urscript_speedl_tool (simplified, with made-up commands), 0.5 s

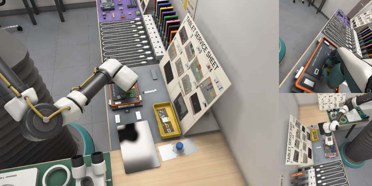R -89 757 639, 0 100 0, -16 0 99, 5, tips 18 32 106, 18 62 108, 7 44 70, -10 41 62, -22 41 56. Base. Camera 1541, -1 77 64, 100 2 0

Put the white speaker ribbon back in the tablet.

speedl(in_tool([-0.128, -0.002, -0.029, 0.00, 0.00, -0.02]), a=5)
rq_move(237)
set_thumb([0.000, -0.002, 0.000])
set_index([-0.002, 0.002, 0.000])
set_middle([-0.001, 0.000, 0.007])
set_ring([0.000, 0.000, 0.005])
set_little([0.000, 0.000, 0.002])
set_base([0.000, 0.000, 0.000])
